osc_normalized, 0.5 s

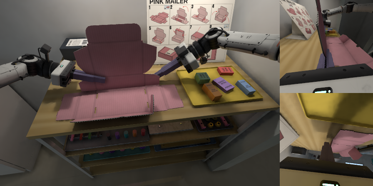R 583 -148 35, 1 79 -61, -100 1 0, 0. L 573 86 54, -8 -95 -30, -98 1 21, 3. Head -8 48. Camera 148 -11 423, 66 -9 -74, -14 -99 0

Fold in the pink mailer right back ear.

[-0.331, 0.152, 0.068, 0.050, 0.002, -0.137, 1.00, 0.000, 0.000, 0.000, 0.000, 0.000, 0.000, 1.00, 0.000, 0.000]
